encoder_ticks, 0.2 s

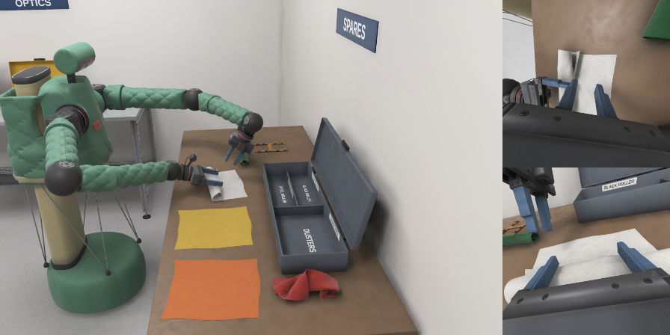R joints 95 75 -116 129 -6 -43 -83, 744 -347 838, 94 18 -29, 19 -98 1, 110. L joints 90 -4 -89 54 116 -105 -27, 805 -246 876, -50 -1 -87, 87 2 -50, 33. Torso joints 509. Base. Camera 849 -2092 1686, 2 91 -42, 100 -3 -2
3134,2896,726,3518,1976,1553,1100,110,3071,2001,1036,2665,3362,853,1745,33,509,0,0,2048

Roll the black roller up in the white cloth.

3154,2885,708,3506,1996,1561,1105,110,3075,2001,1034,2665,3367,853,1745,33,506,0,0,2048
